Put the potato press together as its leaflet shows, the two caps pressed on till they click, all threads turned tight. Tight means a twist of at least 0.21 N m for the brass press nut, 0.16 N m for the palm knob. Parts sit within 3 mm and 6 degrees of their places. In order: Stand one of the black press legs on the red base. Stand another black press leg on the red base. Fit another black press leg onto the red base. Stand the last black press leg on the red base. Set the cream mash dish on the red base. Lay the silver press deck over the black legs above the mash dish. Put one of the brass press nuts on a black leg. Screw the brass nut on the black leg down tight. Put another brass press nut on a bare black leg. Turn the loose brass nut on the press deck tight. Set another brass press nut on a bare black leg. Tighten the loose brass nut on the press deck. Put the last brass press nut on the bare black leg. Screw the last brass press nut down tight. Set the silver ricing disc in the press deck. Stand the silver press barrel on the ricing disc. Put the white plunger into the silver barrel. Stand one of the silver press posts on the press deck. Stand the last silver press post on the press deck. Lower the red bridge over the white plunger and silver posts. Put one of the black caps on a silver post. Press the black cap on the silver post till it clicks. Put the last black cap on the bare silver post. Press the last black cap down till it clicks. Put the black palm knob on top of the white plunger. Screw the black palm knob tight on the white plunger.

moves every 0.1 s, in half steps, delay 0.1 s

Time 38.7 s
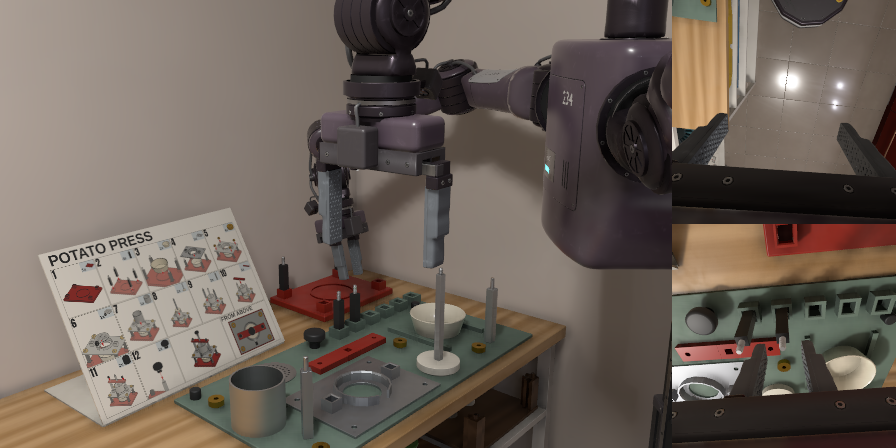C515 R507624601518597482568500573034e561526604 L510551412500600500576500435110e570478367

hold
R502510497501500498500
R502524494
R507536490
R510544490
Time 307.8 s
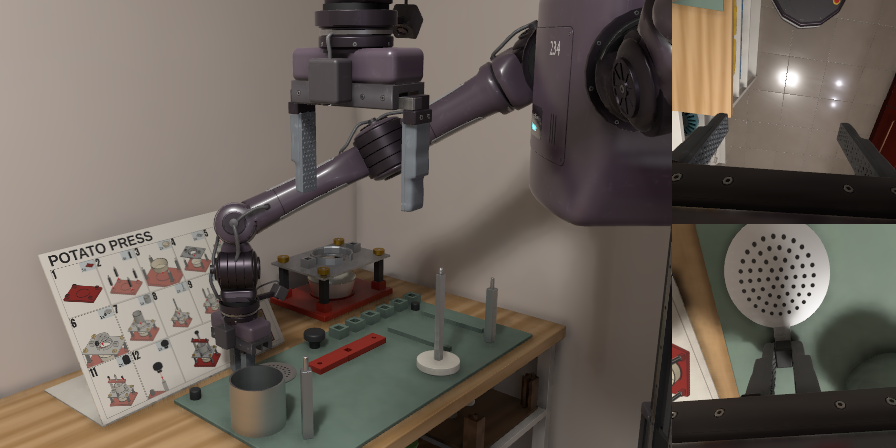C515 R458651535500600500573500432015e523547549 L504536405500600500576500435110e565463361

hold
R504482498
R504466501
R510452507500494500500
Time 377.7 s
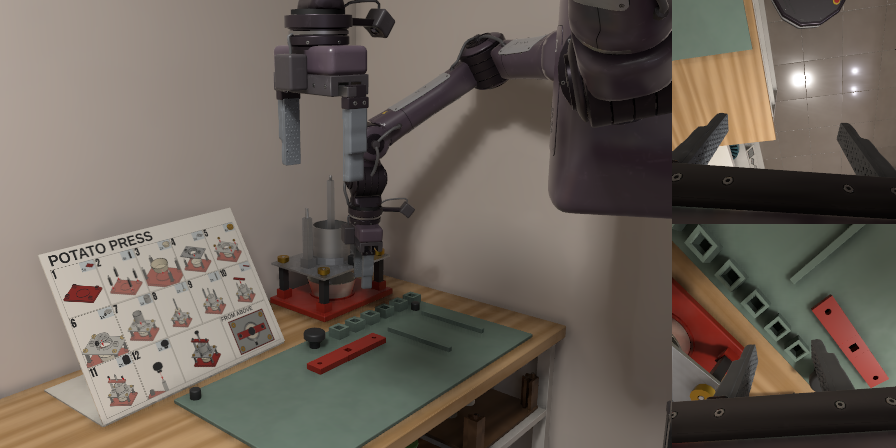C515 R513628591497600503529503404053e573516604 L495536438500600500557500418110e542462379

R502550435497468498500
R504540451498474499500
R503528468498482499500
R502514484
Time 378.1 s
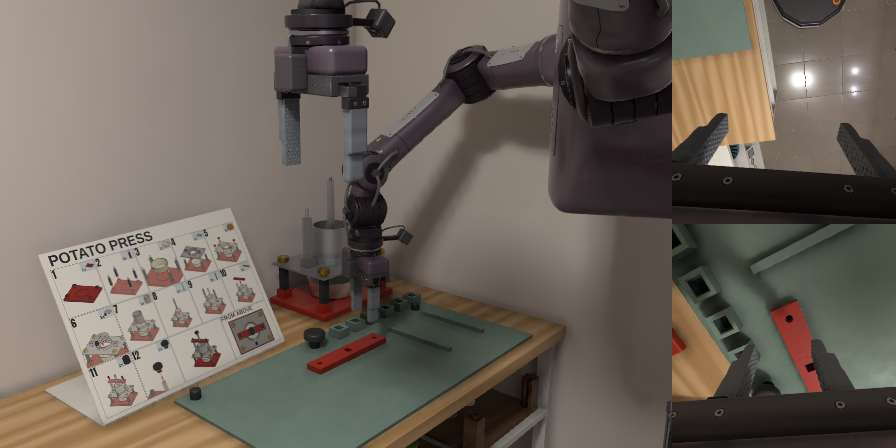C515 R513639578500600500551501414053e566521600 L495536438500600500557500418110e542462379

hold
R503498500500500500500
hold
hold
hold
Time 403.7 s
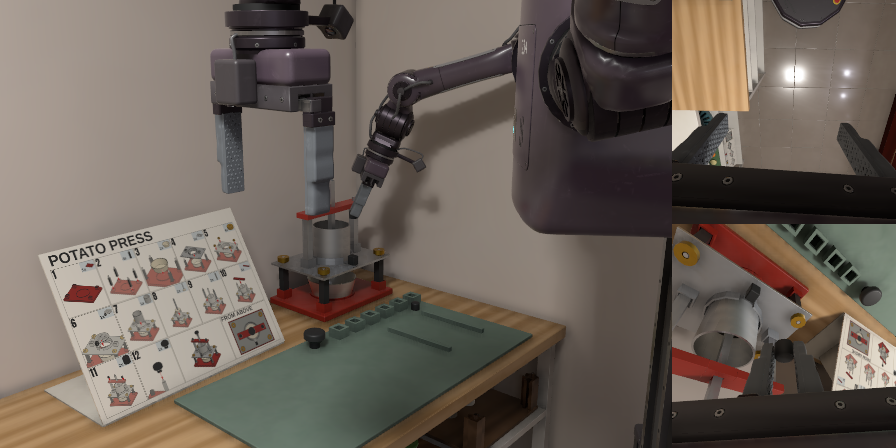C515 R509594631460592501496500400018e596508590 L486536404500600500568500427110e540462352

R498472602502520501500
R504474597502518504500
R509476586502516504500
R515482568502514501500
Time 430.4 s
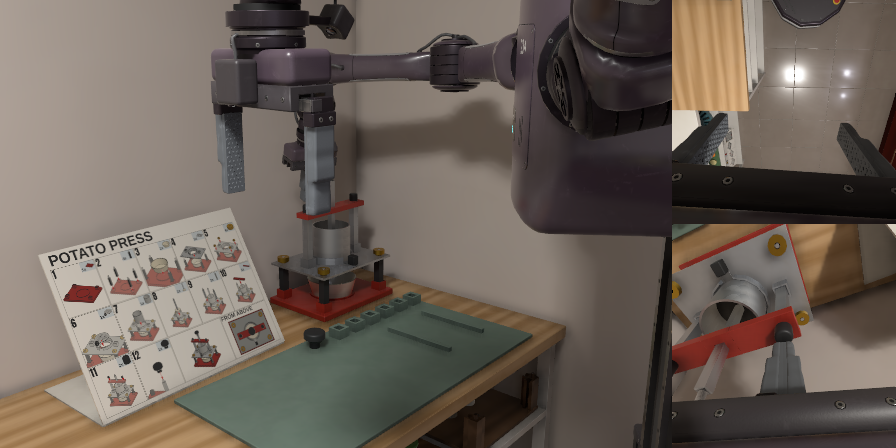C515 R482590635488597520415500447000e557515588 L486536404500600500568500427110e540462352

R500506497
R500512497
R502514497
R502512497
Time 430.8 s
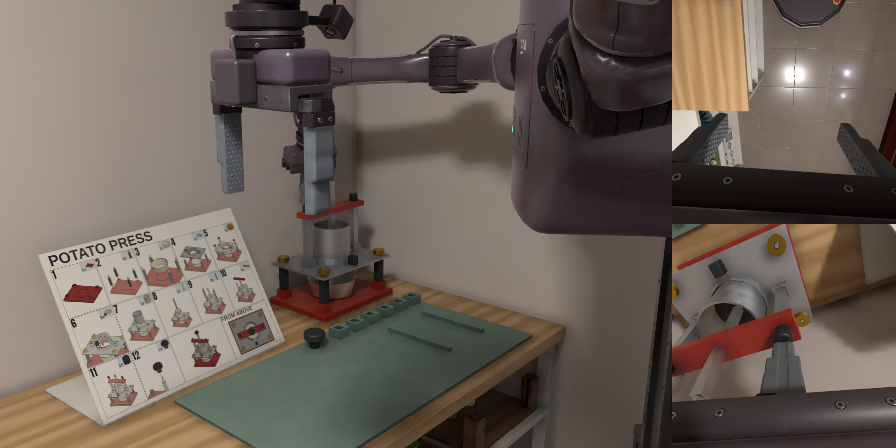C515 R482591635487597520415500447000e556515588 L485536404500600500568500427110e540462352

R505518496
R504522498
R503526500
R502530501
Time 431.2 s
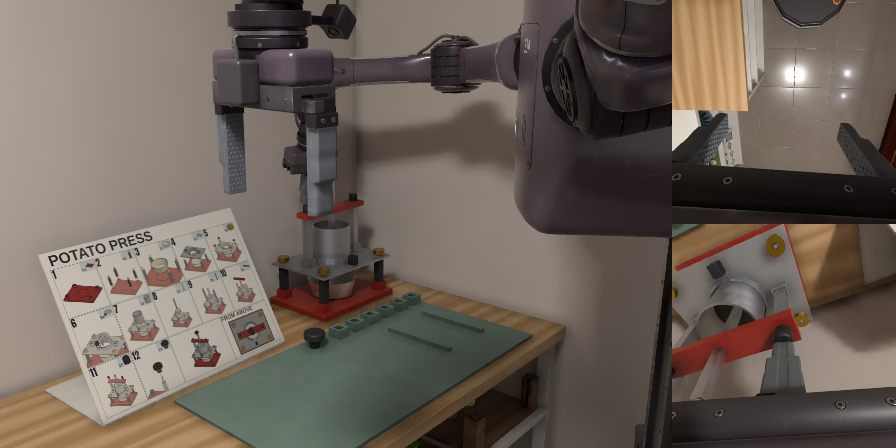C515 R482592634486597521415499447000e556516588 L486536403500600500568500427110e540462352

R503530500
R504532501
hold
hold
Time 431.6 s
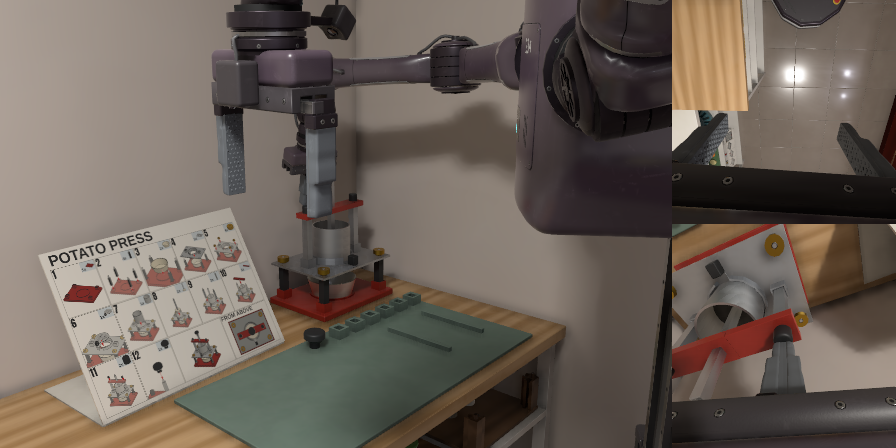C515 R482592634486597521415500448000e556516588 L486536403500600500568500427110e540462352

hold
R504524501
R504514501
R503504502
R504496501
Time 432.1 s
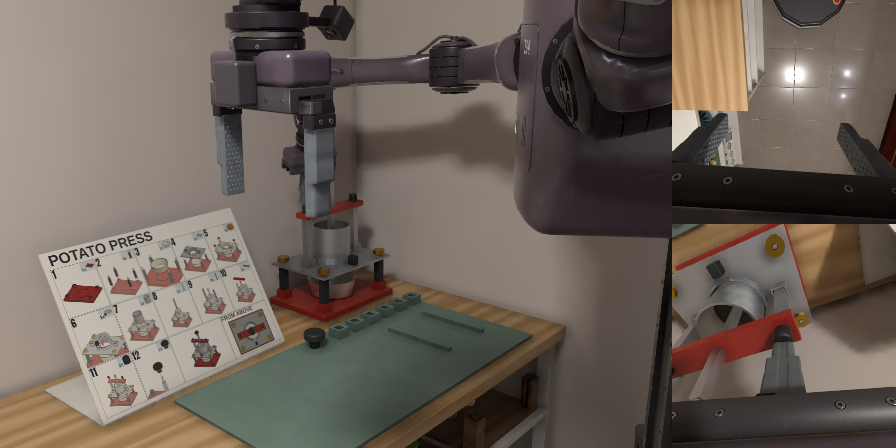C515 R482592634487597521415500447000e556516588 L485536404500600500568500427110e540462352

R506494499
R505494496502500501500
hold
hold
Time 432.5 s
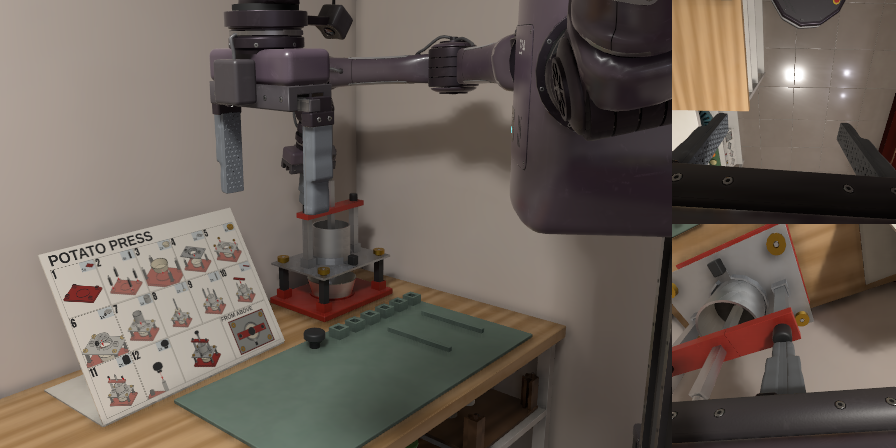C515 R482591634487597521415500447000e557516588 L486536404500600500568500427110e540462352

hold
hold
hold
R503500500
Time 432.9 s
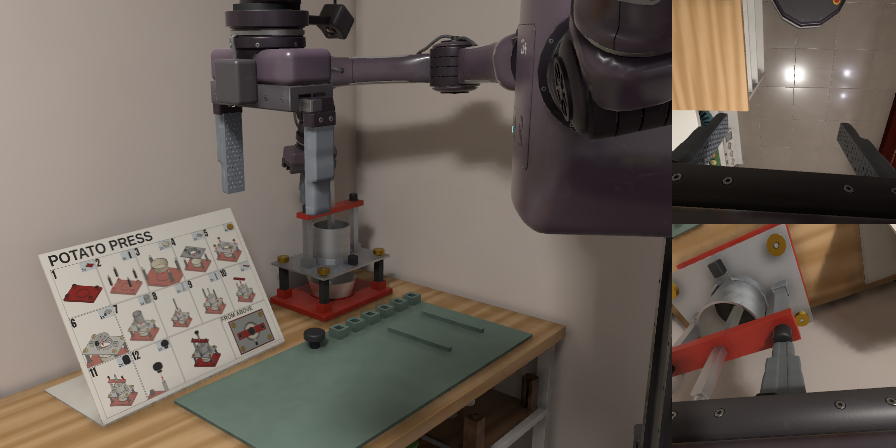C515 R482591635487597521415500447000e557516588 L485536404500600500568500427110e540462352

hold
hold
hold
hold
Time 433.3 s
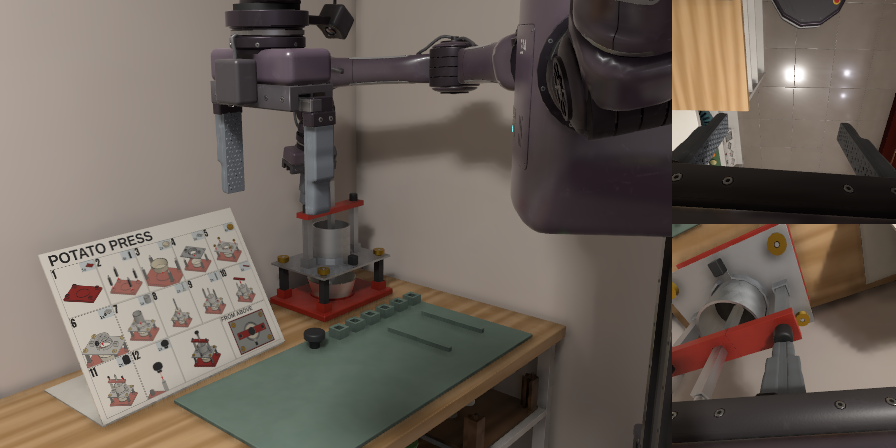C515 R482591635487597521415500447000e557516588 L486536404500600500568500427110e540462352

R511498488501490498500
R520498475502480494515
R531496463504472491500
R538496454505464489532
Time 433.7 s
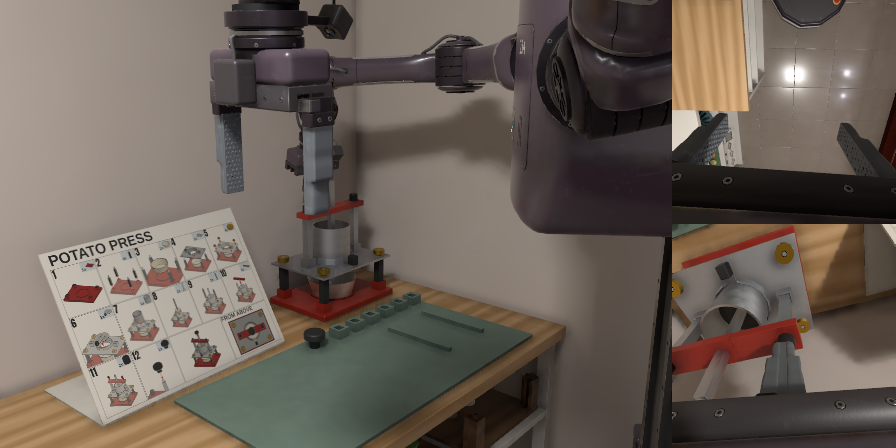C515 R486591631488597521423505436000e562515590 L485536404500600500568500427110e540462352

R545498444505454486500
R547498435506446485537
R543498427506444485500
R538500424506444482518
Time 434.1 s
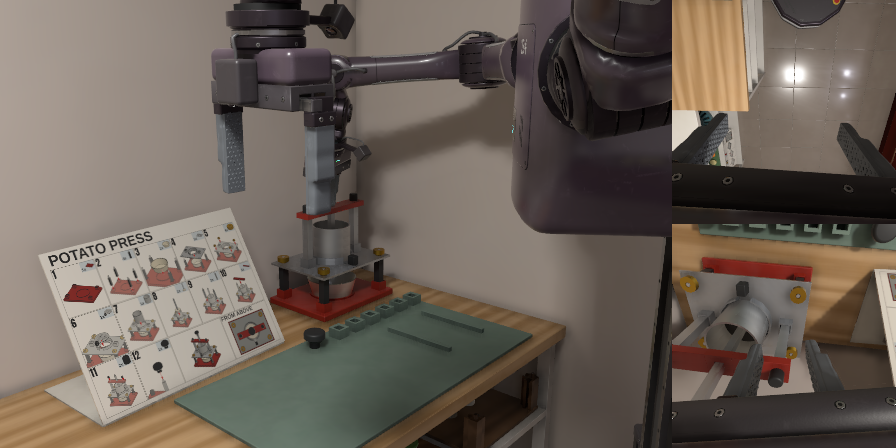C515 R495591617491597522454515413050e573513592 L486536404500600500568500427110e540462352

R527504421504444481500
R515510417503444482500
R504518419503444482500
R493526424503444482500e465508497
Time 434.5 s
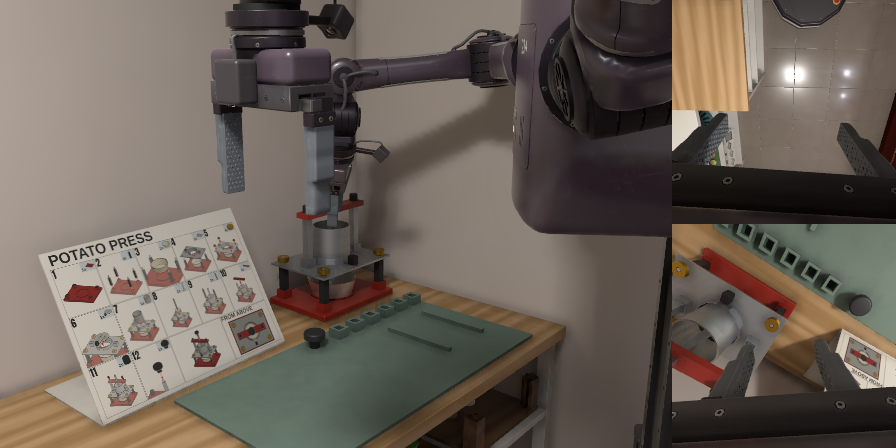C515 R499594600495597522497522402060e574514592 L486536404500600500568500427110e540462352

R486536428503444482500e450508494
R479542433503444482500
R476550441503444482500
R477556446502444484500
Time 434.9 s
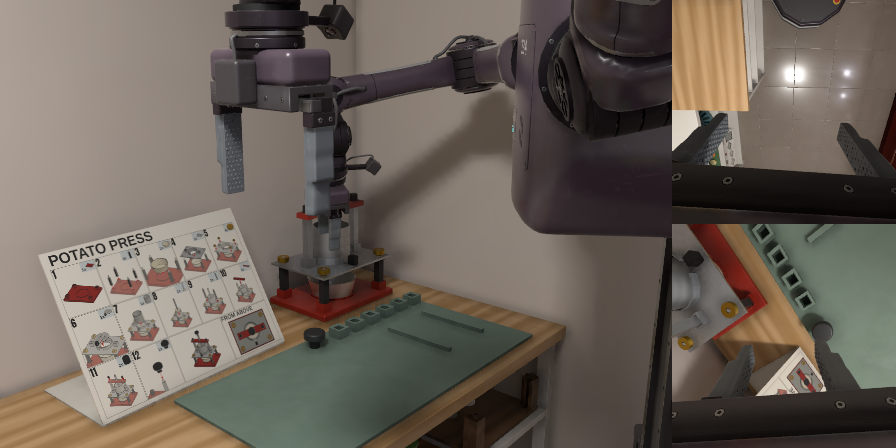C515 R494603586499597523541521411060e563517590 L485536404500600500568500427110e540462352

R480562453500444483500
R482566460500444483500
R486572468500444483500
R489574475500444483500
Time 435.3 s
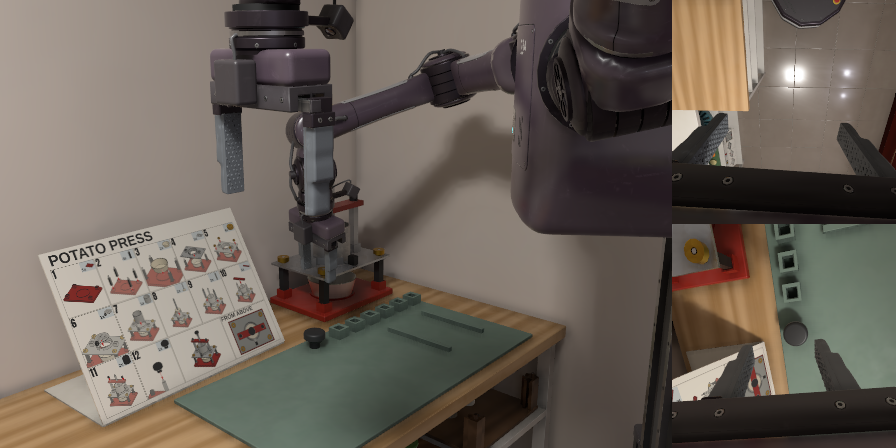C515 R490618577502597523577513437060e552523585 L485536404500600500568500427110e540462352

R492574484499446484500
R495570489499448484500
R499560492499456487500
R501544496499468492500
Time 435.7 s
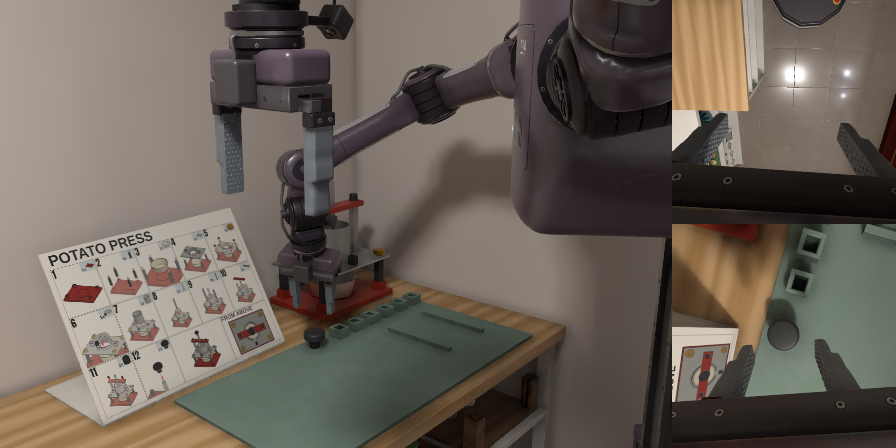C515 R488634574505597524596502470060e544529580 L485536404500600500568500427110e540462352

R503524500498482496500
hold
R501498498500500500500
hold
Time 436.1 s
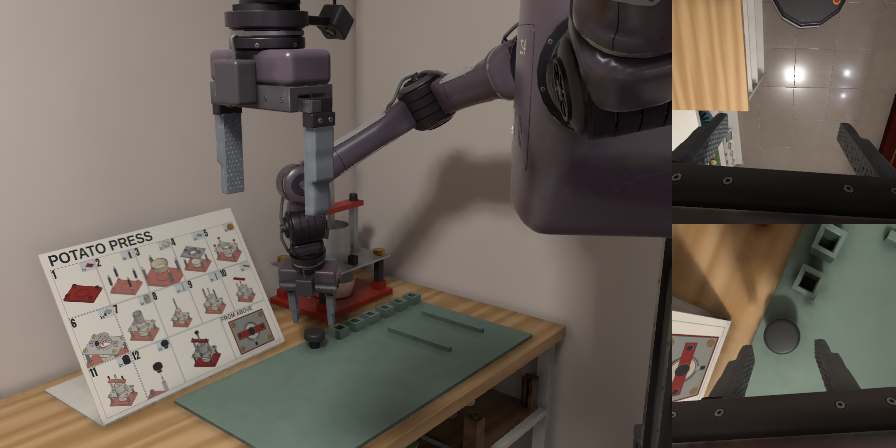C515 R488637574506597523598500478060e544530579 L486536404500600500568500427110e540462352

hold
R500508503
R500522507
R503534510502500501500e487512488
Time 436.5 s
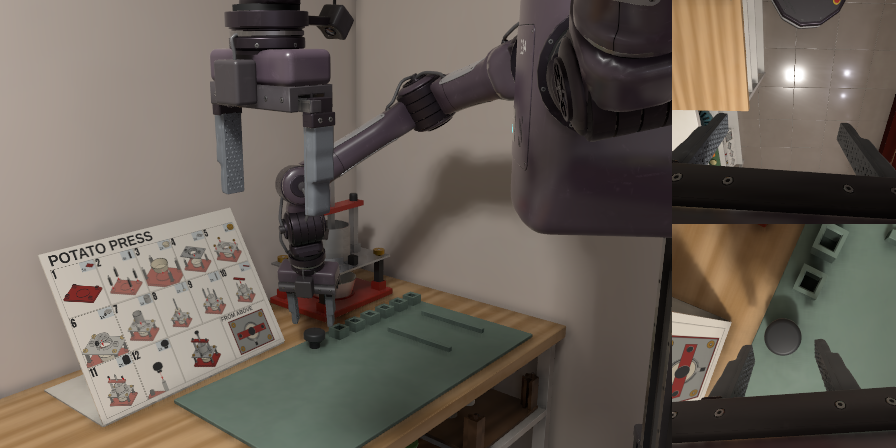C515 R488641575506597524598500478060e543531579 L485536404500600500568500427110e540462352

R503540510
R503534510
R505526506
R502512504
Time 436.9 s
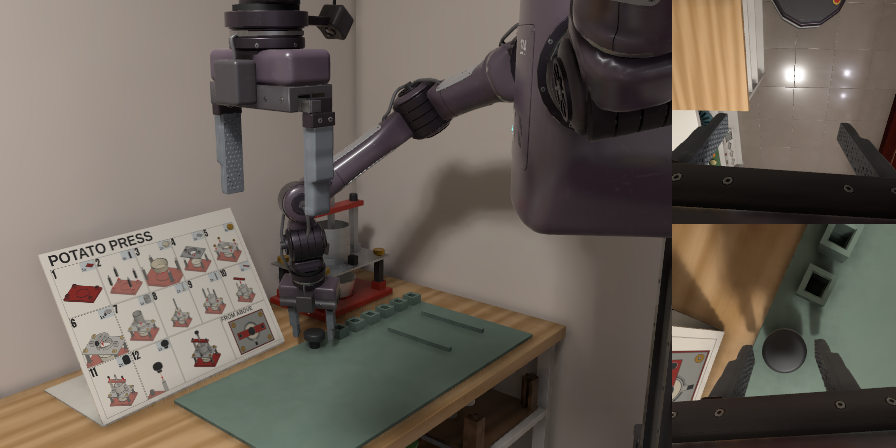C515 R488647577505597524598500478060e541534577 L485536404500600500568500427110e540462352

R502504501
hold
R502498497500500500460
R502498497500500500460
R501498498500500500460
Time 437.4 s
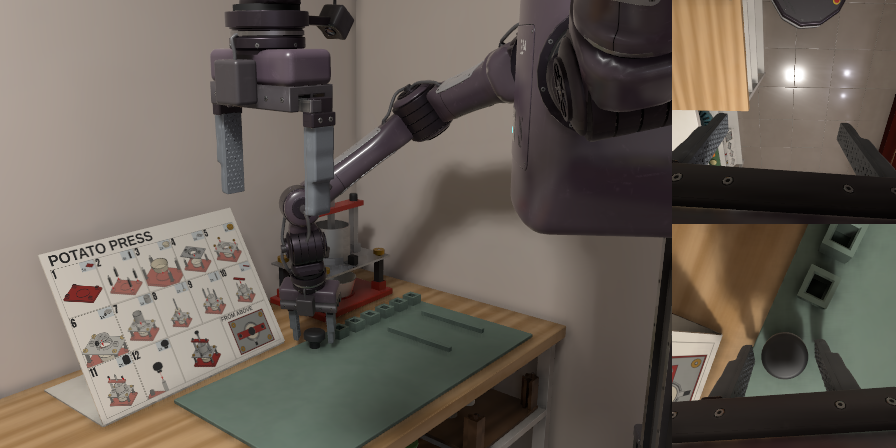C515 R488648577505597524598500478060e541534576 L485536404500600500568500427110e540462352

hold
R503498500500500500460
R503498500500500500490
R503498500500500500490
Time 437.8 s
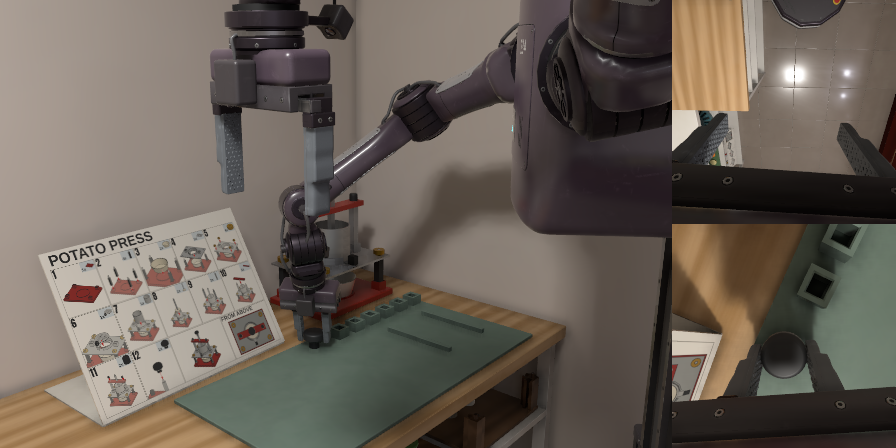C515 R488648577506597524598500478041e541535576 L485536404500600500568500427110e540462352

R503498500500500500490
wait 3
R501498498
hold
hold
R503484500
R503468502
R505456511499494502500
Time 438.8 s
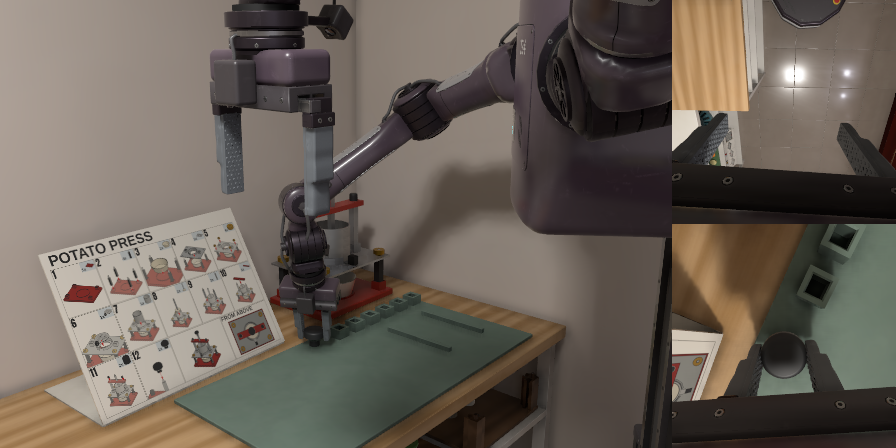C515 R488645578505597524598500478041e542533577 L485536404500600500568500427110e540462352

R506446522499488502500
R507434535498482499500
R509428546498476499500
R510424554497470500500
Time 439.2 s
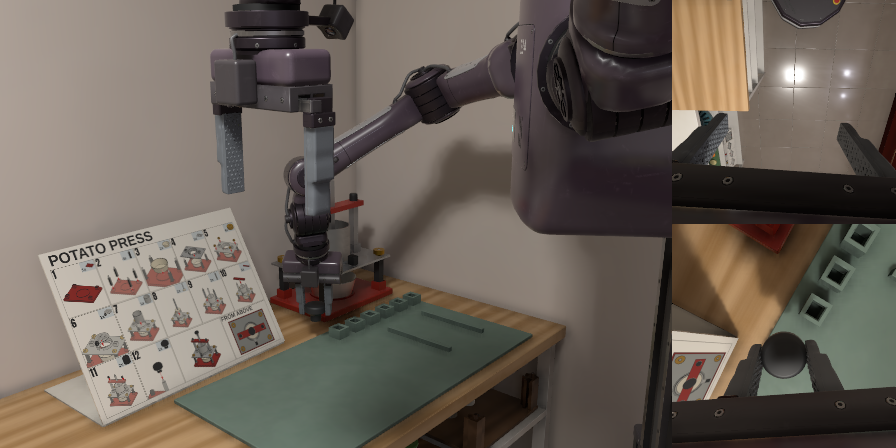C515 R489632585502597523600500491041e550525584 L486536404500600500568500427110e540462352

R511420560497468500500
R511418563497468500500
R512418565498468499500
R512420565500468500500
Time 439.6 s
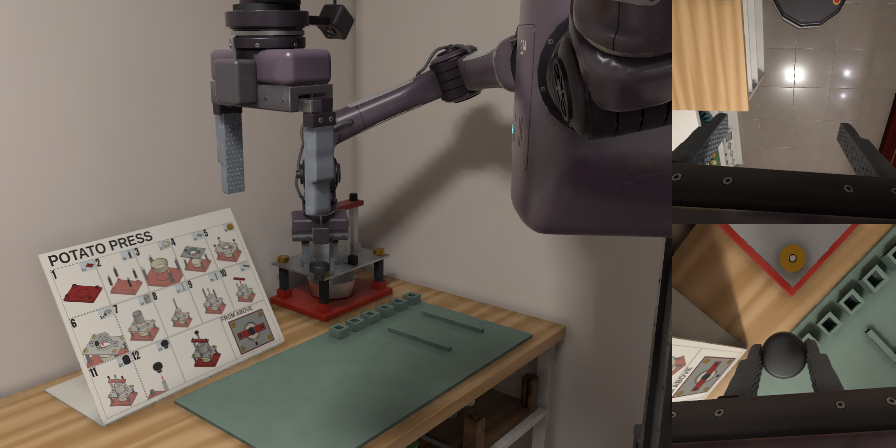C515 R491614599496598521599500516041e562517589 L486536404500600500568500427110e540462352

R510420564500468500500
R511420563500468500500
R510420564500468500500
R512422565502468501500
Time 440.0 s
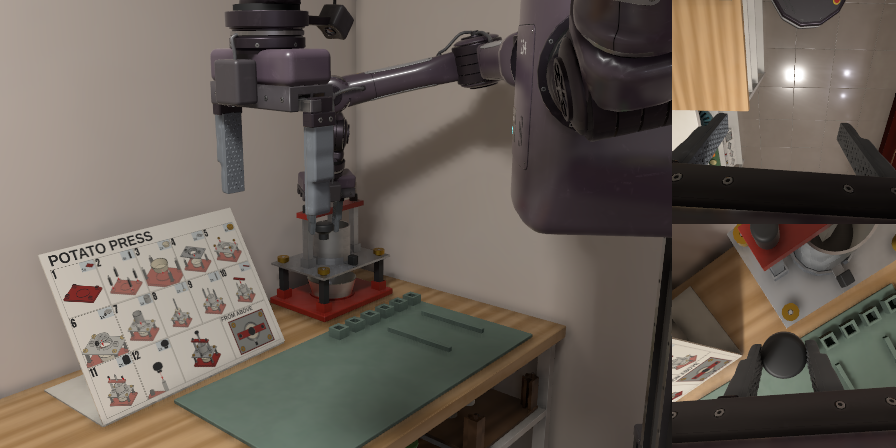C515 R493597614491598519592501539041e571512591 L485536404500600500568500427110e540462352

R512422565502468501500
R512422568502468501500
R512426568503468502500
R511434563503470502500
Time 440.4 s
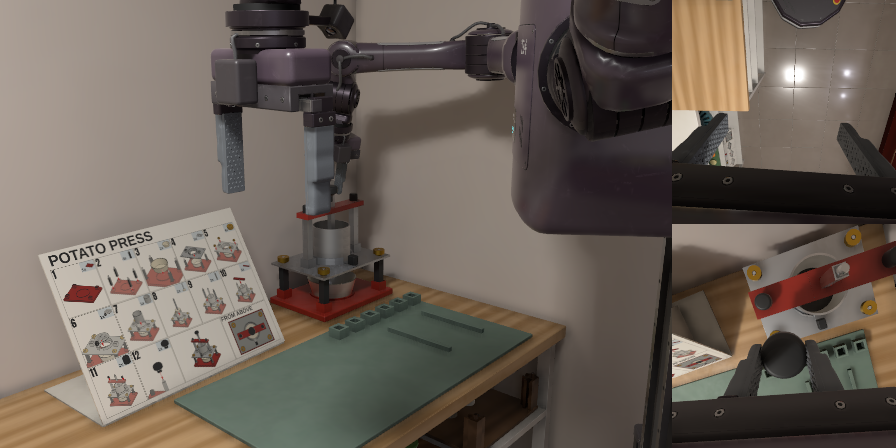C515 R496579631485597517578501563041e574509592 L486536404500600500568500427110e540462352

R509442556503474502500
R507458545503480500500e482486497
R507472532503486500500e481488496
R504484515e490492497
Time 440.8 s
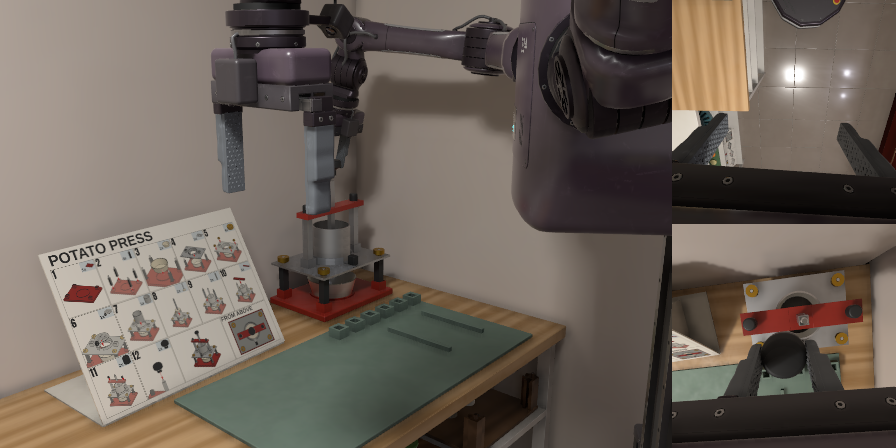C515 R497571640482597516569501572041e572507592 L486536404500600500568500427110e540462352

R503492502502498501500
R502496497
hold
hold
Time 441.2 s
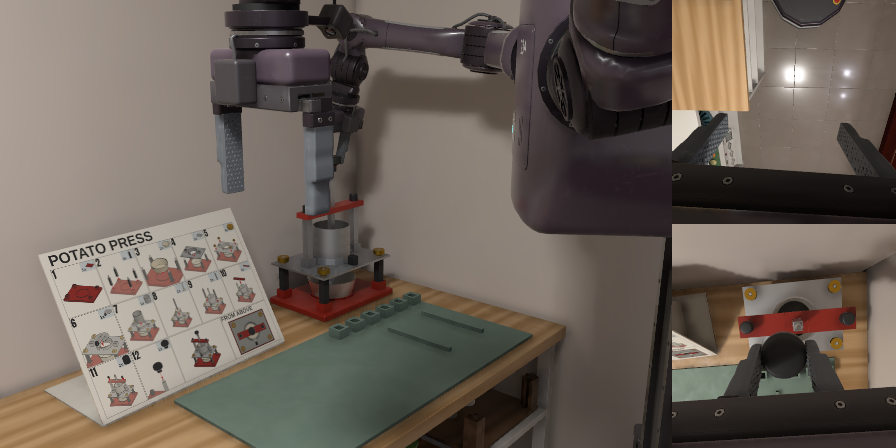C515 R497571640482597516568501573041e573507592 L486536404500600500568500427110e540462352

hold
hold
R501496496
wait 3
R502500511
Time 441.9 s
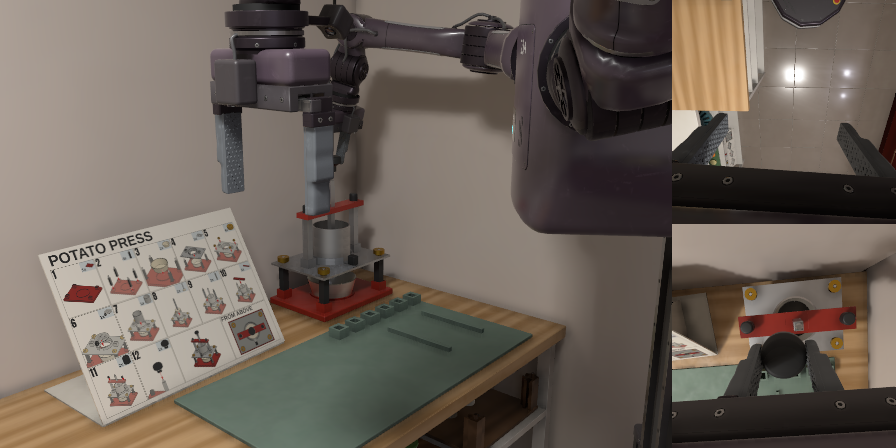C515 R497571640482597516568501573041e573506592 L485536404500600500568500427110e540462352

R501504526501500498500
R502508528
R500506524
R501502513
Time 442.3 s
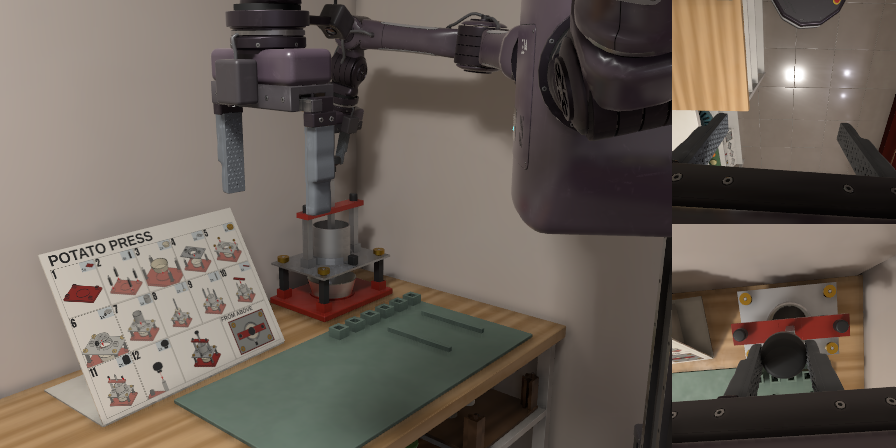C515 R497572646483597517568500573041e567506591 L485536404500600500568500427110e540462352

hold
hold
hold
R502496497
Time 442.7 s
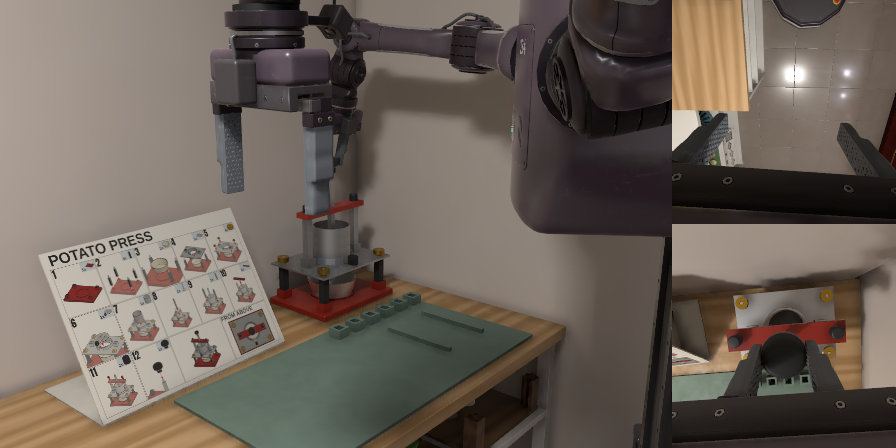C515 R497573647482597517568500573041e567506591 L486536404500600500568500427110e540462352

hold
R501498498
R501498498
R501500498
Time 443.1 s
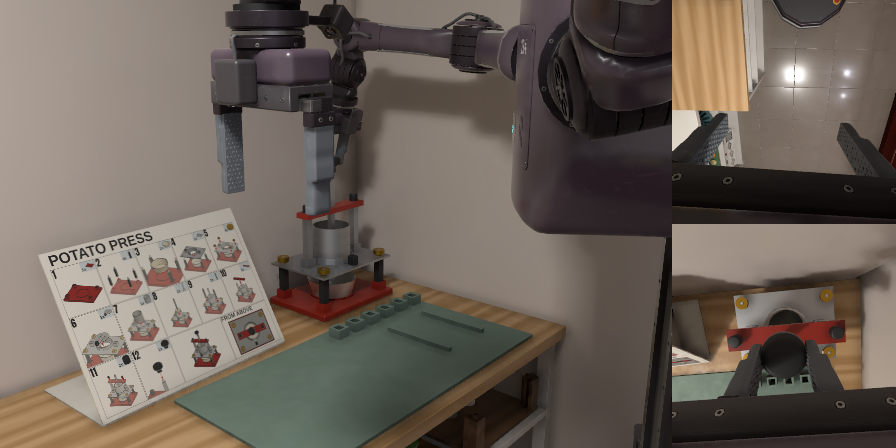C515 R496573647482597517569500573041e567506591 L485536404500600500568500427110e540462352

R502504497
R504508495
R502508497
R502508497
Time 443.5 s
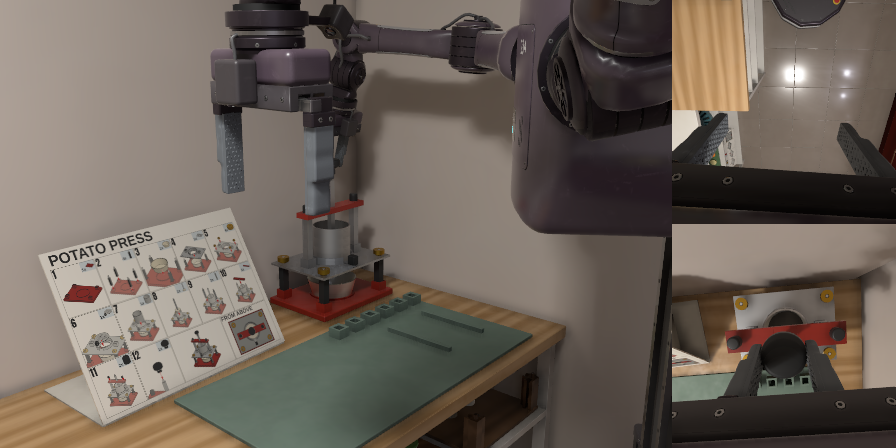C515 R496574647482597517568500573041e567507591 L486536404500600500568500427110e540462352

R502510497
R502508497
R502504497
R502496497
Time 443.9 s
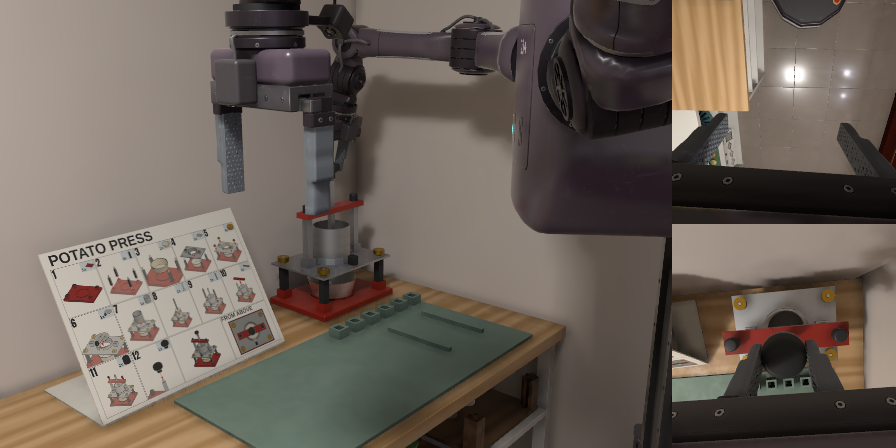C515 R496576647482597517568500573041e567507591 L486536404500600500568500427110e540462352

hold
hold
hold
hold
